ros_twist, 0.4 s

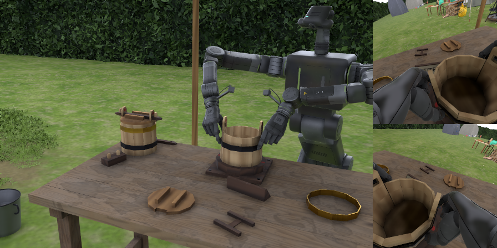R 562 -190 128, -13 40 -91, 97 26 -3, 45, tips 11 6 124, 13 88 125, 6 43 72, -10 41 64, -21 40 58. L 521 -31 129, 8 -41 -91, -96 -26 3, 46, tips 10 -5 124, 14 -88 125, 6 -43 72, -10 -41 65, -21 -39 59. Base. Camera 1748 568 638, -74 -60 -31, -63 78 0

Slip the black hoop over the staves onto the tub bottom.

right_twist: {linear: {x: -0.001, y: 0.002, z: -0.067}, angular: {x: 0.00, y: 0.00, z: 0.00}}
right_gripper: {position: 0.041}
right_thumb: {thumb_x: 0.000, thumb_y: 0.000, thumb_z: 0.000}
right_index: {index_x: 0.000, index_y: 0.000, index_z: 0.000}
right_middle: {middle_x: 0.000, middle_y: 0.000, middle_z: 0.000}
right_ring: {ring_x: 0.000, ring_y: 0.000, ring_z: 0.000}
right_little: {little_x: 0.000, little_y: 0.000, little_z: 0.000}
left_twist: {linear: {x: 0.000, y: -0.001, z: -0.069}, angular: {x: 0.00, y: 0.00, z: 0.00}}
left_gripper: {position: 0.042}
left_thumb: {thumb_x: 0.000, thumb_y: 0.000, thumb_z: 0.000}
left_index: {index_x: 0.000, index_y: 0.000, index_z: 0.000}
left_middle: {middle_x: 0.000, middle_y: 0.000, middle_z: 0.000}
left_ring: {ring_x: 0.000, ring_y: 0.000, ring_z: 0.000}
left_little: {little_x: 0.000, little_y: 0.000, little_z: 0.000}
cmd_vel: {linear: {x: 0.000, y: 0.000}, angular: {z: 0.000}}
